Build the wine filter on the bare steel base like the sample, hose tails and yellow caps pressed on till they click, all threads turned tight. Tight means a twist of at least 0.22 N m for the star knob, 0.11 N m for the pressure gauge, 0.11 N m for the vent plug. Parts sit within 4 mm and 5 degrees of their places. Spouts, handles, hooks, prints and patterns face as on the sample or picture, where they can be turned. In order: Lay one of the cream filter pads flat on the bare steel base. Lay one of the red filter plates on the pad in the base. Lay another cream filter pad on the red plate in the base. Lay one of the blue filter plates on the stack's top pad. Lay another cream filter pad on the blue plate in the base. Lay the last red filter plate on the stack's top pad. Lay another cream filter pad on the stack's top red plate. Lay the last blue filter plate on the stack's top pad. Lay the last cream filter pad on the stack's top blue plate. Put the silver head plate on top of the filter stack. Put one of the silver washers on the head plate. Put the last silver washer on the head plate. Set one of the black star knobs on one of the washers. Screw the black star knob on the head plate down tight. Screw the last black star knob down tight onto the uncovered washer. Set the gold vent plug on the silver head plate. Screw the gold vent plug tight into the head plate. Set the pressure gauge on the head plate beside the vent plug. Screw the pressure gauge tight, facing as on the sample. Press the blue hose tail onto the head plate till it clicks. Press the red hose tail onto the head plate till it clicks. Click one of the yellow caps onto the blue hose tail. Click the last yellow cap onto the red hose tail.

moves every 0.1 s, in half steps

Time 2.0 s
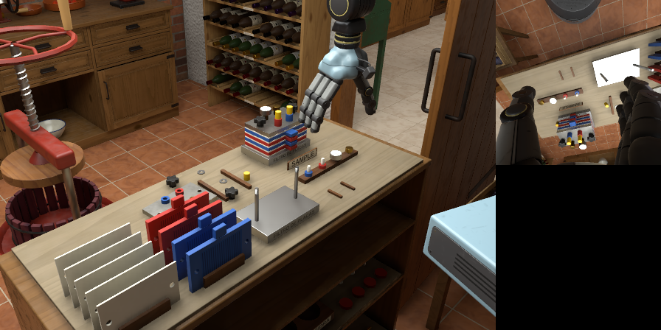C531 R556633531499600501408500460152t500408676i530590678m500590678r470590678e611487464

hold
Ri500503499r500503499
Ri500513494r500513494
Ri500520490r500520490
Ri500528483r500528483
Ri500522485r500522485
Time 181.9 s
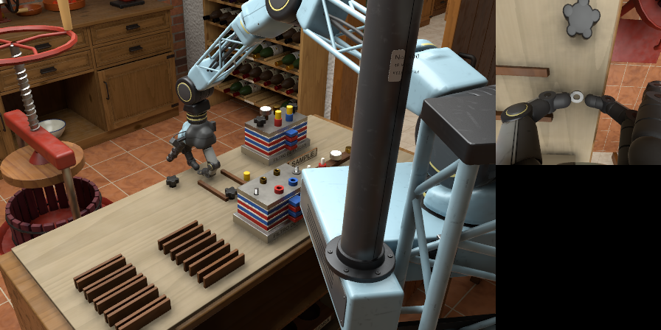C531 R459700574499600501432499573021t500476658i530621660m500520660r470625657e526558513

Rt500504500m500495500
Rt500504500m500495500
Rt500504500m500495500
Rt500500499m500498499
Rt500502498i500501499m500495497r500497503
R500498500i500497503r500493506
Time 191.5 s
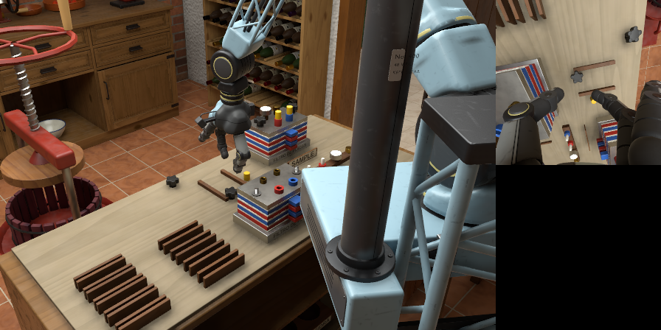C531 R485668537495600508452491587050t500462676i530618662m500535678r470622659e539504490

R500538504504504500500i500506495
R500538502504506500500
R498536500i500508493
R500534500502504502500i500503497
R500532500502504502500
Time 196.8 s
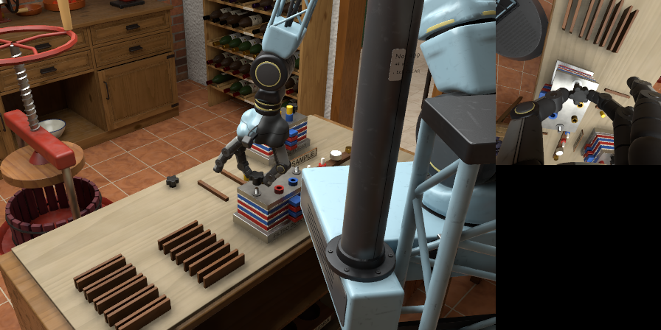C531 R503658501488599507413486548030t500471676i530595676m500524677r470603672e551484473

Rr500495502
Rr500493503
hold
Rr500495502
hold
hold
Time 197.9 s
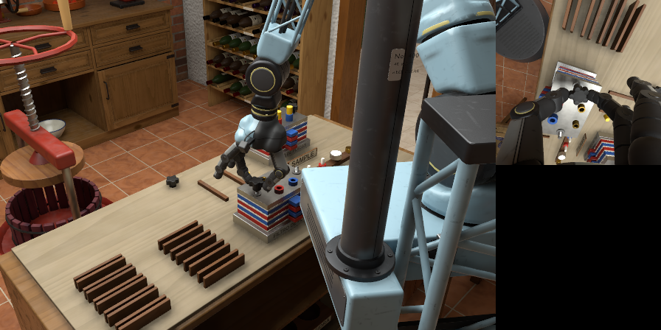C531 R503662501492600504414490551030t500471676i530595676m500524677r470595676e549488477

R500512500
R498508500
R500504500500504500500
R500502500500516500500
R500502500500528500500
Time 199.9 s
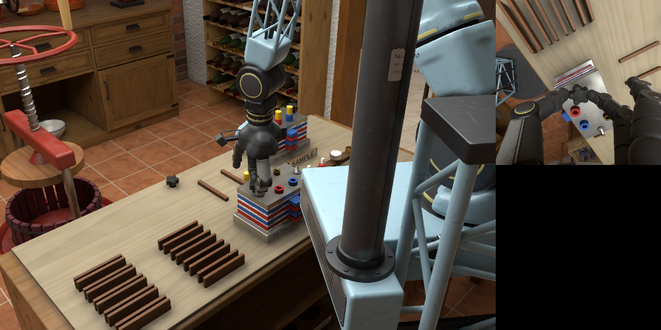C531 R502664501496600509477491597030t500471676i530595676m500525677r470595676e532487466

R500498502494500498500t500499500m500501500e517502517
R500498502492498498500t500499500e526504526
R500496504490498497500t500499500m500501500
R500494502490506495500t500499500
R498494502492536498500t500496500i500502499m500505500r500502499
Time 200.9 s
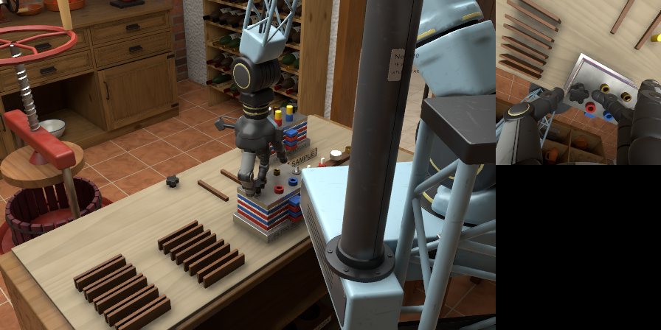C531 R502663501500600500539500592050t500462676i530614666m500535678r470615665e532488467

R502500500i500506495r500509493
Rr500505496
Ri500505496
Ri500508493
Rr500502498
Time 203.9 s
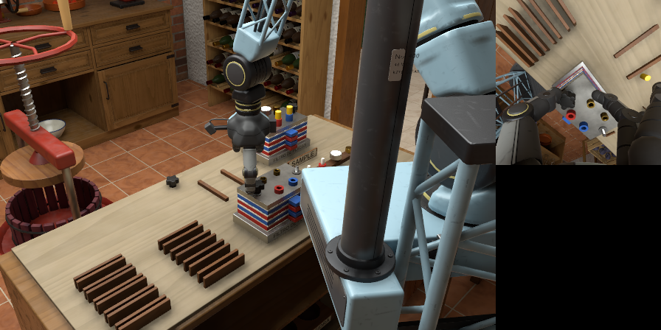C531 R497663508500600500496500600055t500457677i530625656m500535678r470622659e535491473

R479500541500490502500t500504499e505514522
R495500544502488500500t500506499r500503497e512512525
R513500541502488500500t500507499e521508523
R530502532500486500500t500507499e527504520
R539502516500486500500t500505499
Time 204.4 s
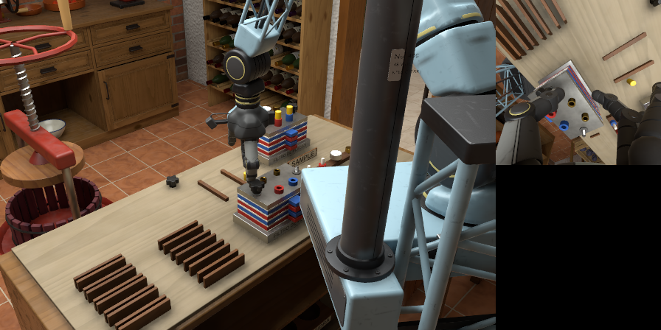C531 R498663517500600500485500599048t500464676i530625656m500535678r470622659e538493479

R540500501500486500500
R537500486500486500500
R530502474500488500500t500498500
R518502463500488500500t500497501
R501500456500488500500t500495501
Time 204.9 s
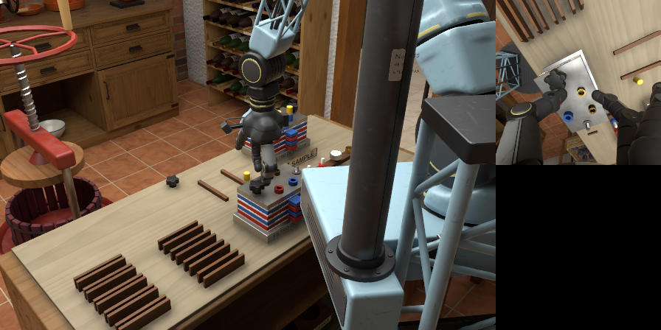C531 R506664513500600500475500597044t500467675i530625656m500535678r470622659e543491478

R485500455500488500500t500494501
R466500460500488500500t500492502
R454500471500488500500t500493501
R449500487500488500500
R452500505500488500500
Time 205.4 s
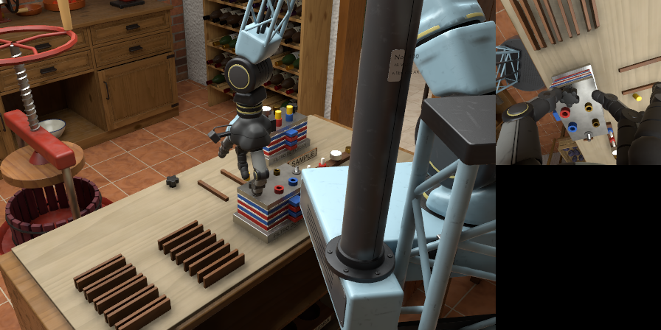C531 R497664504500600500462500593054t500458676i530625656m500535678r470622659e538490475

R457500519500488502500t500502500
R468500530500490502500t500504500
R484500539500490500500t500505500
R497500542500488500500t500507499
R515502541500486500500t500507499
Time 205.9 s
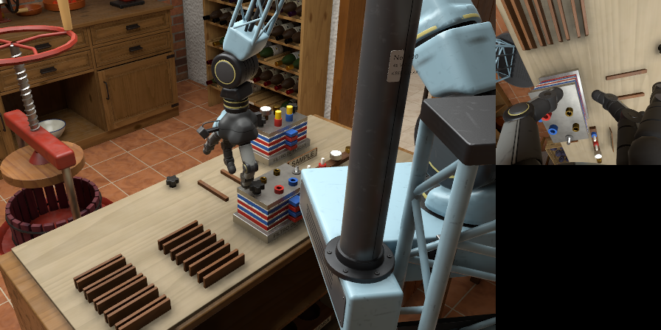C531 R491664513500600500452500588051t500461676i530625656m500535678r470622659e537494479

R530502532500486500500t500506499
R539500518502486500500
R540500501502486500500t500501500
R537500484500488500500
R532500472500488500500t500496501
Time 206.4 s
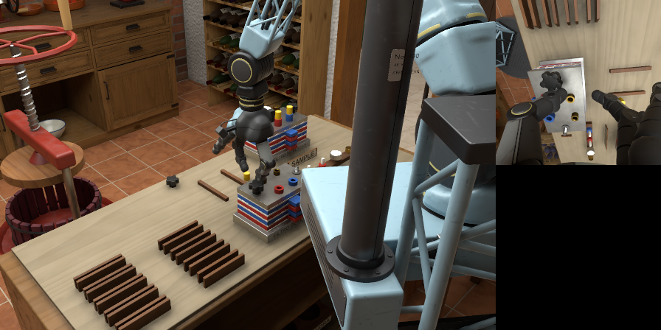C531 R500664514500600500442500582044t500468675i530625656m500535678r470622659e544494482

R518500461500488500500t500495501
R503502452500488500500t500494501
R485502449500488500500t500493501
R467500456500488500500t500493501
R456500469500488500500
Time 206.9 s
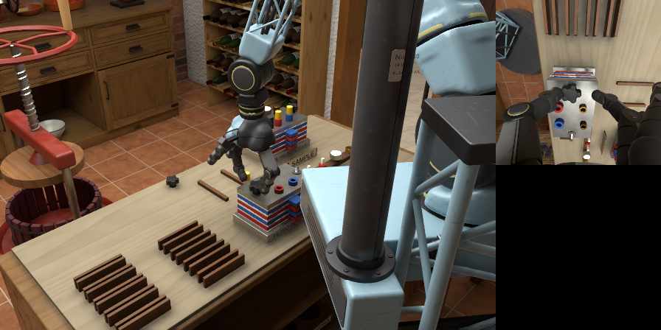C531 R498664503500600501432499574053t500459676i530625656m500535678r470622659e541491477

R455500487500490500500
R454500501500490502500t500502500
R459500515500488502500t500504500
R468500530500488500500t500505499
R484500539500488500500t500507499e514518529
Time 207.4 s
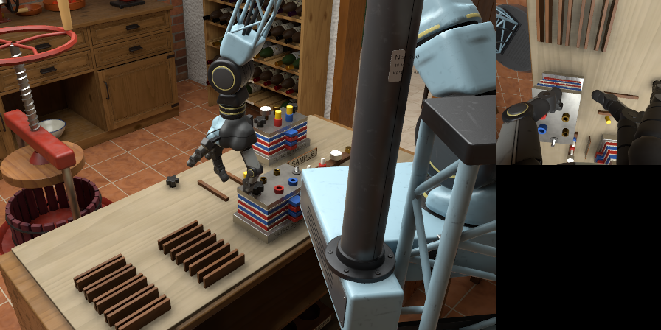C531 R488664506500600501425500566054t500458676i530625656m500535678r470622659e537494478

R501500544500488500500t500507499e524514532
R518500539500486502500t500505499
R528500528500486502500t500503500
R535500514500488500500t500501500
R540502501500488500500
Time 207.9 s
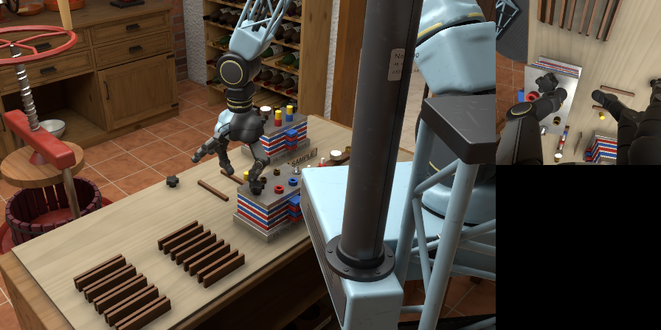C531 R492664513500600500418500558045t500467675i530625656m500535678r470622659e544496484

R539502484500488500500t500497501
R534502470500488500500t500495501
R523502457500488500500t500493501
R505502446500488500500t500490502
R493500449500490500500t500490502i500499501
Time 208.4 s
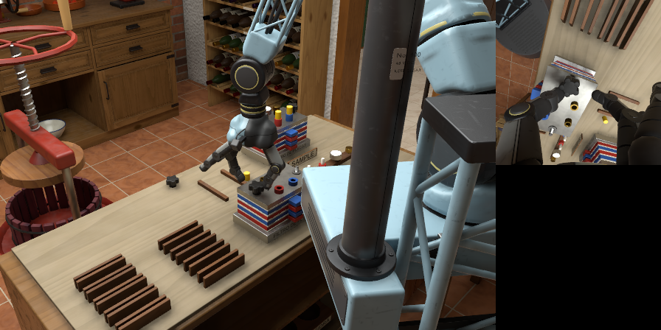C531 R500664506499600501412499547049t500462676i530625656m500535678r470622659e546492482

hold
hold
Rt500501500
Rt500502499
R502500498500504500500t500501499m500497500r500503498
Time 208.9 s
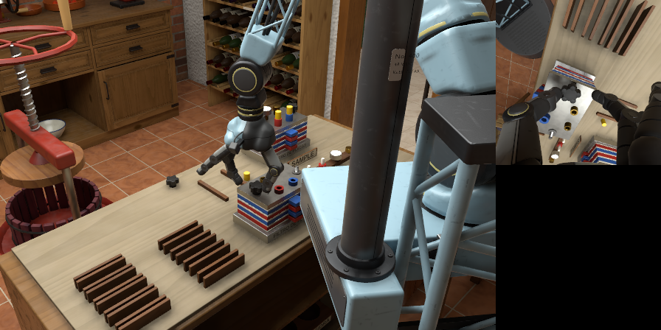C531 R499664503499600501411499546054t500458677i530624657m500535678r470622659e545492480

R508500499500506500500t500501499m500494500
R512500499500508500500m500491500
R512500501500510500500m500489501
R512500501500510500500m500489500
R510500499500510500500t500501500m500497500
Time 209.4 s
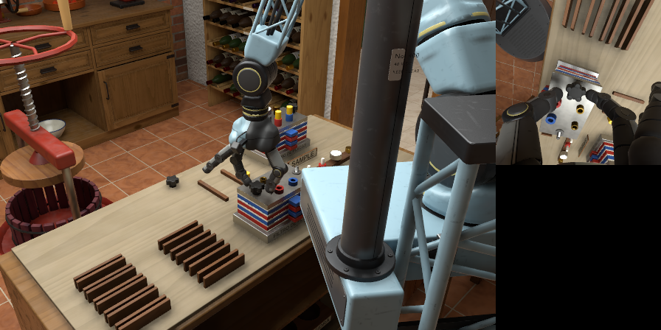C531 R502664503499600501415499553041t500459676i530624657m500523678r470624657e545491480

R508500499500510500500t500512498i500497502m500488495r500497503
R508500499500508500500t500525494i500493506m500470486r500493506
R508500499498518500500t500536487i500493506m500453472r500493506
R508500497498538498500t500532487i500492506m500452470r500492506
R506498492500552498500t500530487i500492506m500452470r500492506
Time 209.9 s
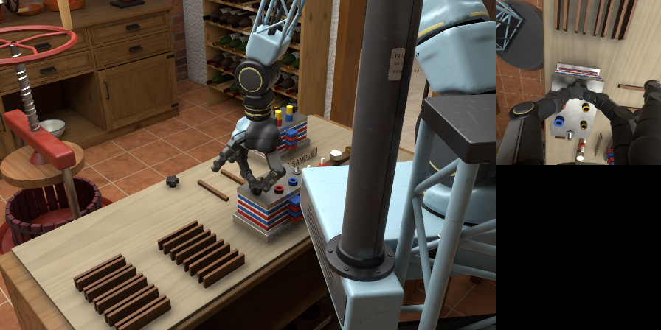C531 R503665503500600500429499571021t500474673i530615664m500518676r470616664e544491479

R506498492500556500500i500492506r500492506
R504498492500556500500i500492505m500451470r500492505
R504498492500558500500i500492505r500492505
R502500492500558498500i500492505m500451469r500492505
R502500492498556498500i500492505r500492505
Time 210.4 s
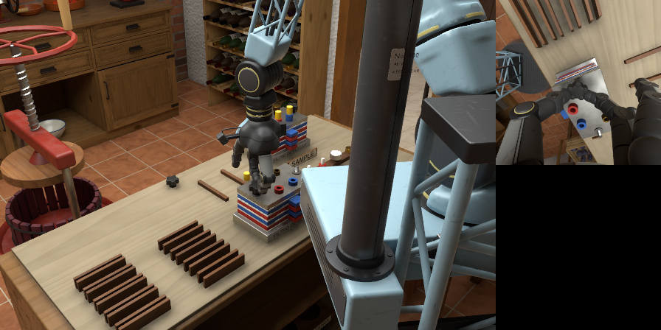C531 R504665502500600501476499597020t500475673i530604672m500518676r470604672e538489473

R502498492498556500500i500493504r500492504
R501498492500556500500
R501500492500556500500
R499500492500558500500r500496501
R499498492500558500500
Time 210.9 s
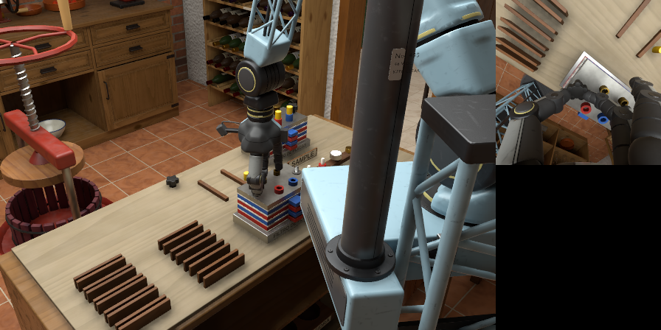C531 R504665501499600501529499596020t500474673i530598675m500518676r470595676e533489469

R497500492498556500500
R497500492498558500500
R497500492500558500500
R495500492500558500500
R494500494500558500500e485500487
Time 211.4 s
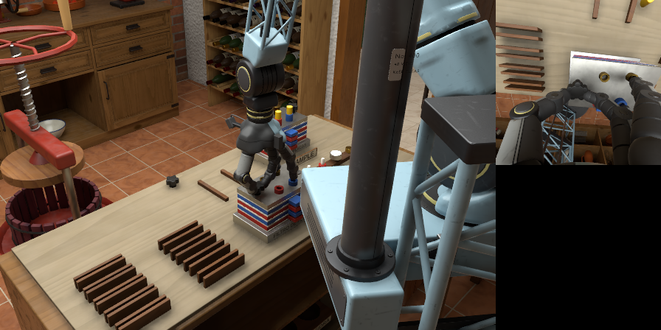C531 R504665500499600501574500568020t500475673i530598675m500518676r470594676e528488465

R494500494498558500500
R492500496498558500500
R492500496500544500500
R494500498500522500500
hold
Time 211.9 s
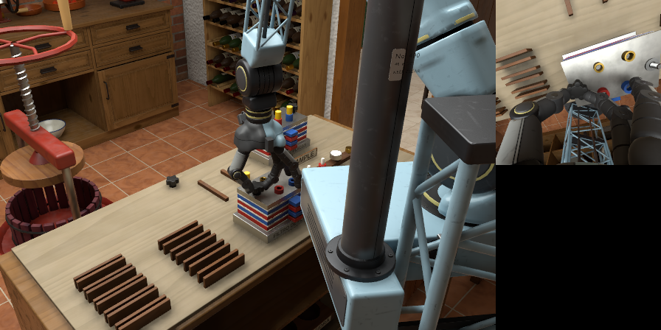C531 R503665500499600500592500538020t500475673i530598675m500518676r470594676e524489462

hold
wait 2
Rt500515495m500473488
R494500498500504500500t500501500m500499500
Rt500499500m500500501
Rm500499500
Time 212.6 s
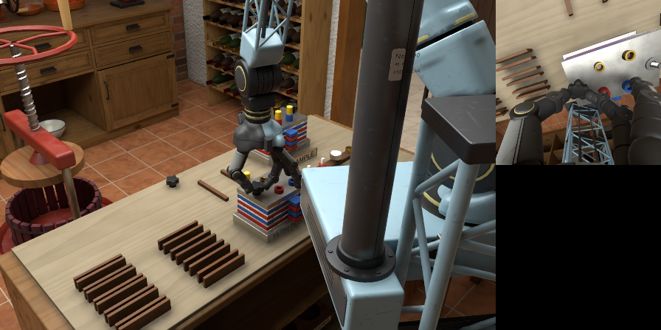C531 R503664500500600500593500537025t500474673i530598675m500522678r470594676e524489461

Rt500498500m500498499
R500498500500502502500t500498500i500502499m500499499r500502499
R500484500t500494501i500503498m500503499r500504498
R496468502500498500500t500487502i500514491m500512500r500514493
R483460513500488500500t500487502i500516490m500514500r500522488
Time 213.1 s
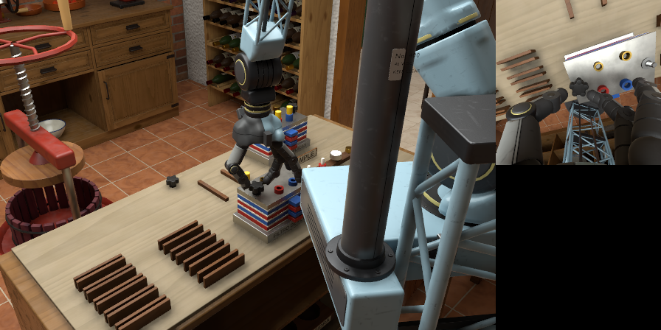C531 R502660500499600500592501538040t500466675i530606671m500529677r470603672e525486459

R466466528500478500500t500492502i500516489m500510501r500520488
R447494549500472500500t500497501i500513490r500514490
R432520562500470500500t500500501i500510492r500509492
R426534565500470500500t500502500r500507495
R426536565500470500500
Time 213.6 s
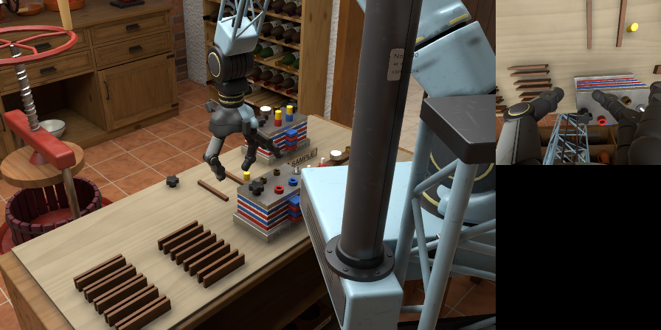C531 R486662515500600500579500562051t500461676i530624658m500536678r470623658e521492464

R426536563500470500500
R426538563500472502500i500501499r500501499
R426538563502472502500
R428538566502472502500
R428536564502472502500
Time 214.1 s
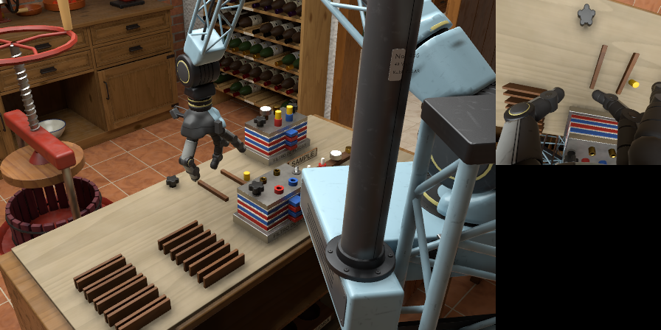C531 R465672533500600500559500581050t500462676i530625657m500536678r470624657e511510477

R428538566502470502500
R428538564502470502500
R428536564502472502500
R430534560502474502500
R436532556502476502500
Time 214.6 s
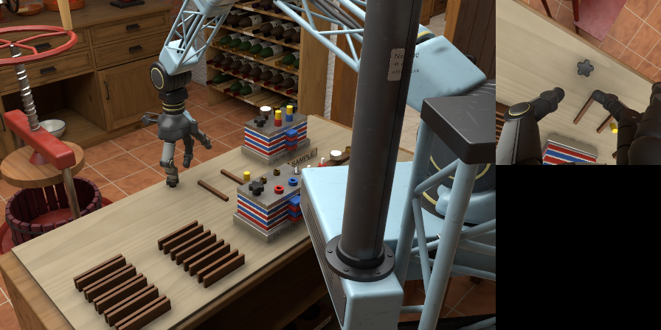C531 R446682550500600500535500594050t500462676i530625657m500536678r470624657e504532487

R453524543502482502500
R470516528502488502500
R485506513
R496500504500498500500
R500500500500500500500
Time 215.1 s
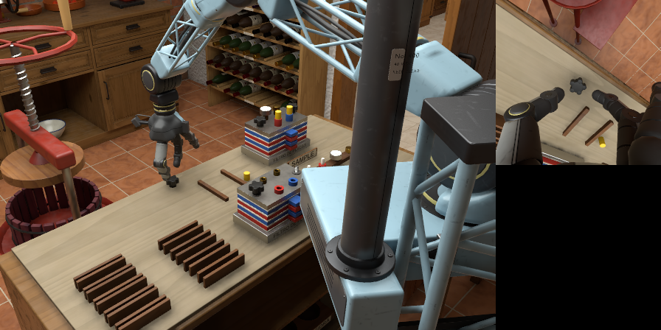C531 R440684555500600500527500596050t500462676i530625657m500536678r470624657e502542491

hold
hold
hold
R502512498
R500526498500502500500
R500534500
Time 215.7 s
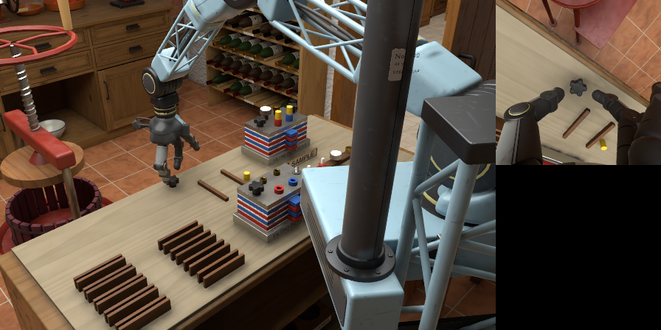C531 R440686555500600500528500596050t500462676i530625657m500536678r470624657e501544491

R500532502
R502526500
R502518498
R500508500
hold
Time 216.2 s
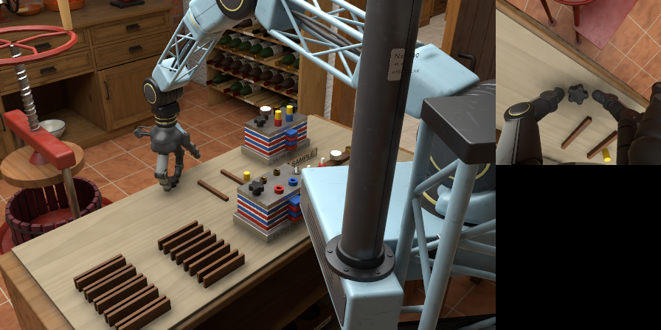C531 R440693555500600500529500596050t500462676i530625657m500536678r470624657e500548492

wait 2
Rt500503500m500497500
Rt500507500m500493500
Rt500510500m500490500
Rt500501500m500499500
Rt500504499i500498502m500494498r500498502
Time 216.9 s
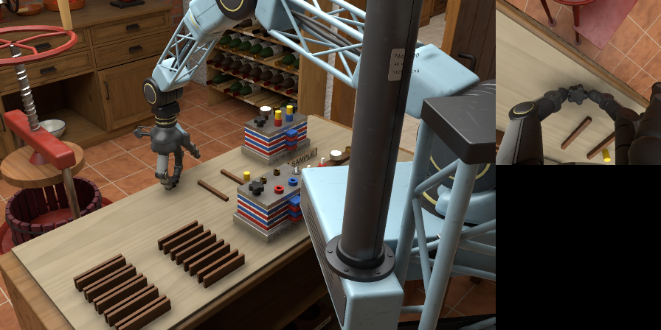C531 R440693555499600500529500596037t500469676i530625657m500529678r470624657e500548492

Rt500508498i500493506m500488497r500495505
Rt500513497i500493506m500481495r500493506
Ri500492506r500492506
R500492500t500511497i500492506m500484495r500492506
R500482500t500511497i500492506r500492506
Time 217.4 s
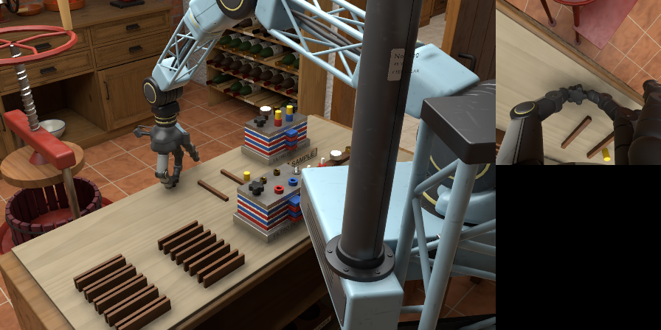C531 R440692555499600500529500596030t500472675i530614665m500525677r470615665e500548492

R502462498i500492505r500492505
R504442498500496500500i500492505r500492505
R524432494500490500500i500492505r500492505
R559438484500484500500i500492505r500492505
R586450475500480500500i500492505r500492505e560414502
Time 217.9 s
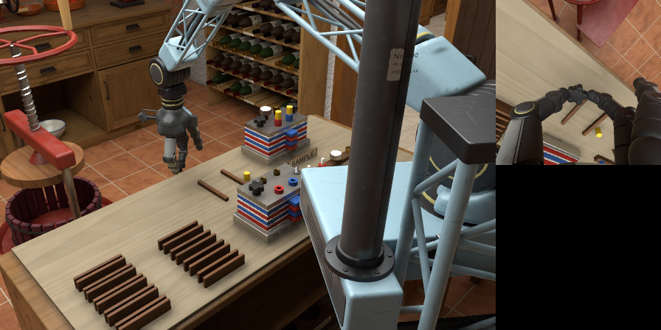C531 R446679553499600501522499598030t500472675i530604672m500525677r470604672e506533490

R596460470498478500500e566418502
R600466468498478500500e564426500
R600468468498478500500
R600468468498478500500
R602468470498478498500
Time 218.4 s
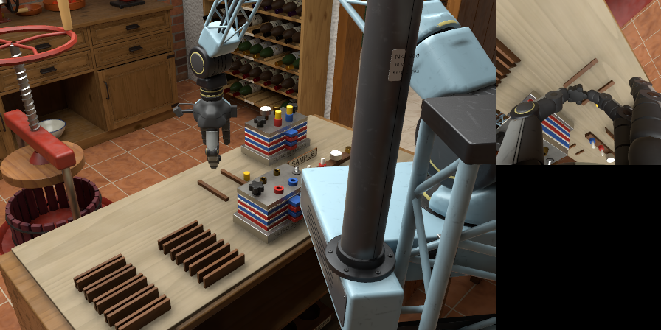C531 R476669544498600501499499600030t500472675i530598676m500525677r470598675e524512489

R600470470498480498500
R598470470498480498500
R600470468498480498500
R602470470498478500500
R600470470498478500500
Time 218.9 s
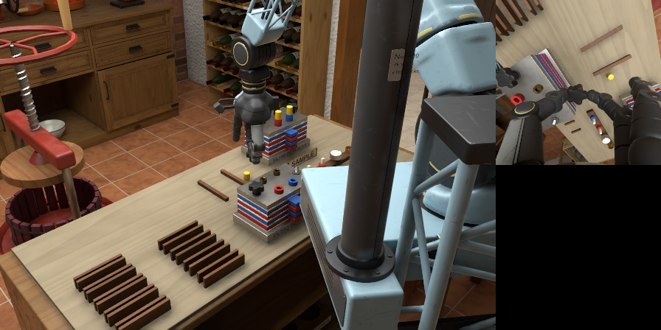C531 R503661535499600501479499598030t500472675i530598676m500525677r470598675e542497485

R600470470498480498500
R598472470500480498500
R594480470500478500500
R578494477498480500500
R551510485498486498500
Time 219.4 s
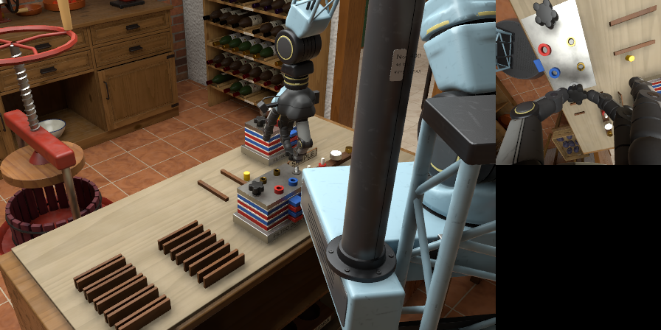C531 R527656528499600501461499592030t500472675i530598676m500525677r470598675e560487480

R522516493498492498500
hold
hold
R502498500
hold
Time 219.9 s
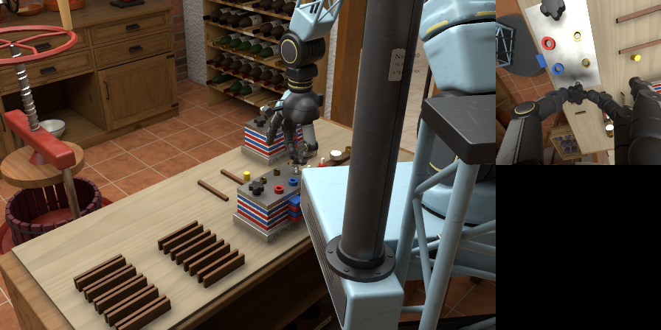C531 R529658527500600501458499591030t500472675i530598676m500525677r470598675e561488481

R500500500
hold
hold
R500510500500504500500
R500518500500508498500
R500520502
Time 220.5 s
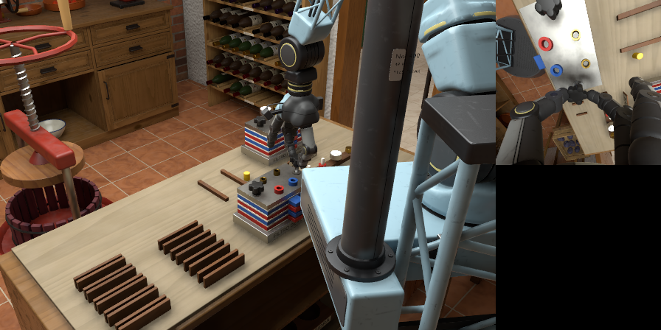C531 R529660527500600500461500592030t500472675i530598676m500525677r470598675e559489482

R500518502500502500500
R500516500
R500514500
R500508500
R500504500500508500500
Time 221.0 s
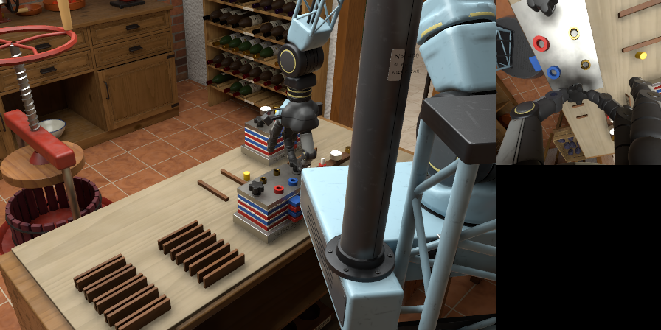C531 R529664527500600500463500593030t500472675i530598676m500525677r470598675e558492485

R500502498500544500500
R502502498500584500500
R502502498500604500500
R502502498500600500500
R500502498500562500500
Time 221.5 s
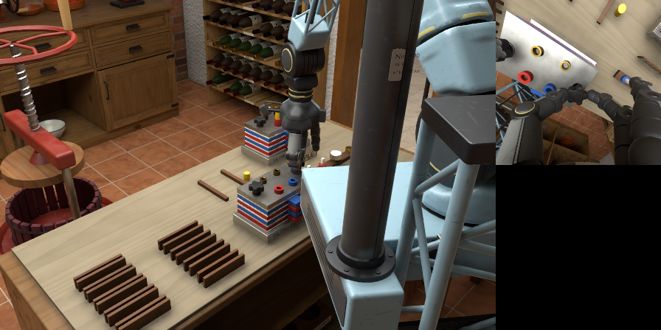C531 R529664527499600500536500593030t500472675i530598676m500525677r470598675e550491482

R500502500500522498500
hold
hold
R500500500500500500500t500507498m500487496
R500500502t500502499m500495499
R502500504t500499500m500501500e512500505
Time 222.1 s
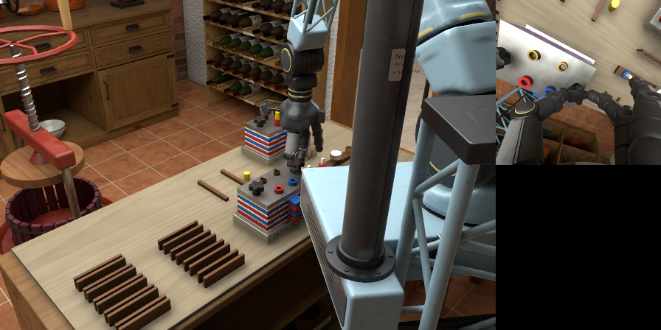C531 R529664527500600500540500592030t500472675i530598676m500525677r470598675e548491481

R502498506e512500505
R503498508m500501500e506500502
R501498510502500502500t500501500m500502500e504500502
R489496523502496502500t500499499m500504500e500504506
R477496541502490500500t500496499i500509495m500507500r500509495e495510512
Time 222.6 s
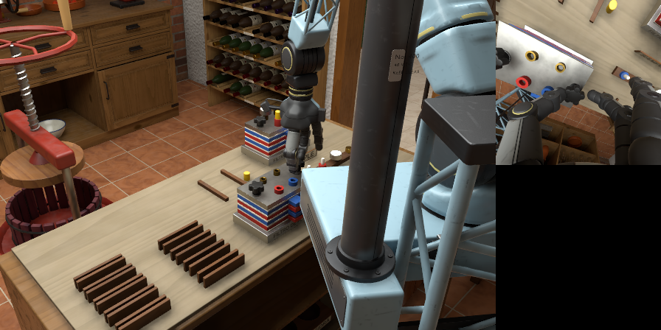C531 R530664529500600500540500592037t500467676i530598676m500527677r470598675e550492482

R479498549502488500500t500497499i500515491m500507501r500515491e499514516
R491500550500488500500t500500499i500519487r500519487
R509500545500488500500i500517488m500503500r500517488
R522500539500488500500t500503499i500512491m500502500r500512491
R535500524500486500500t500504499i500508494r500507494
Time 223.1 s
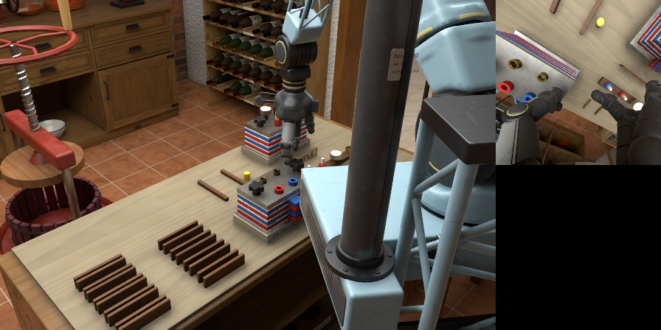C531 R527663541500600500529500596052t500459676i530621661m500535678r470621660e551495487

R541500511500486500500t500504499r500503497
R543500493502486500500t500502500i500502498r500502498
R535502480502486500500
R524500467500486500500t500499501r500503497
R510500461500488500500r500505496
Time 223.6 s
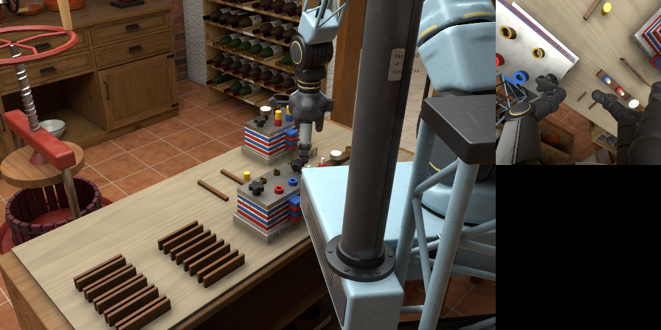C531 R536663540500600501518499598046t500465675i530624657m500535678r470621660e558493487

R495500458500488500500t500496501
R478502461500486500500
R462502470500488500500t500494501
R451500481500488500500t500494501r500502498
R446500501500488500500t500496501
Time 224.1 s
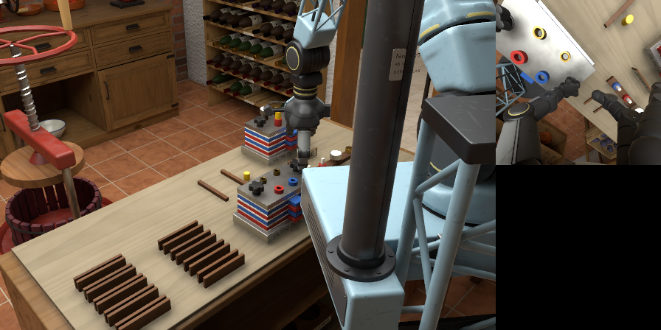C531 R531663530499600501504499600052t500460676i530624657m500535678r470624658e555491484

R451500517500488500500t500499501
R462500530500488500500t500501500
R474500538500490500500t500503500
R491500542500490500500t500505499
R505500542500488502500t500506499
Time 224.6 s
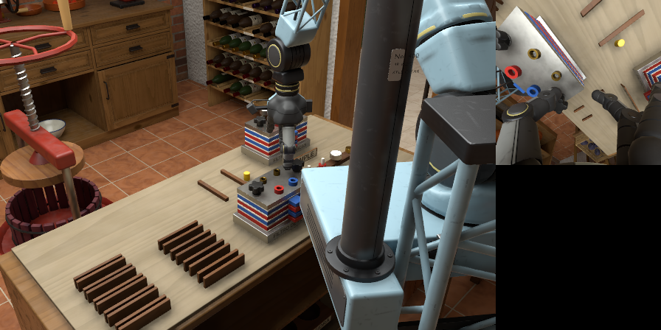C531 R522664537500600501493499600055t500457677i530624657m500535678r470623659e552495487

R522500535500486500500t500507499
R536502526500486500500t500506499
R542502509500486500500t500504500
R541500493500486500500
R533500478502488500500t500499500
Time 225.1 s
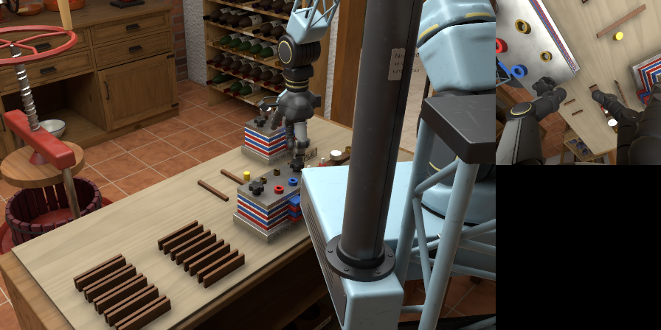C531 R530664542500600500481500598045t500467675i530624657m500535678r470623659e559496490

R524500467502488500500
R509502458500488500500t500496500
R495502456500488500500t500494501
R477500456498488500500t500492501
R458500463498488500500t500491502
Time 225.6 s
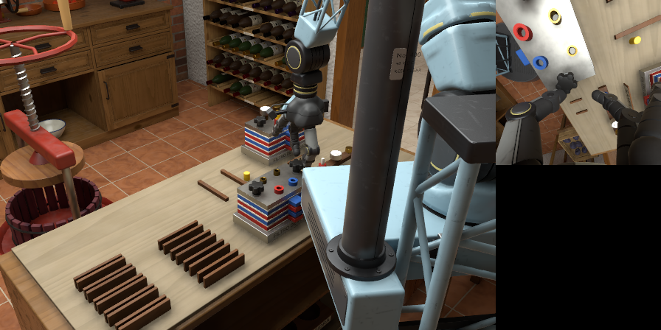C531 R533664534500600501471499596046t500466675i530624657m500535678r470623659e560493486

R449500481500488500500t500495501
R450502497500488500500
R455500511500488500500t500501500
R460500526500490500500t500503499
R474500534500490502500t500505499
